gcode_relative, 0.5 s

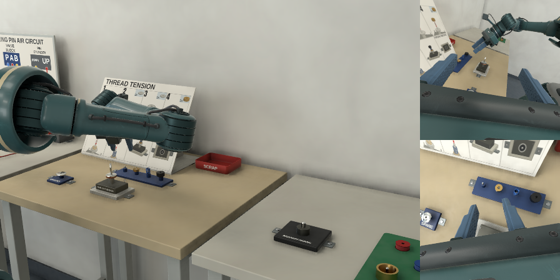R 501 -168 126, 61 17 -77, 28 -96 1, 43. L 456 165 242, -3 -100 -7, -100 2 6, 110. Base. Camera -757 -913 574, 90 33 -29, 34 -94 -1

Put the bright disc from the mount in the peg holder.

T1 G91 G1 X-56.6 Y2.1 Z-31.7
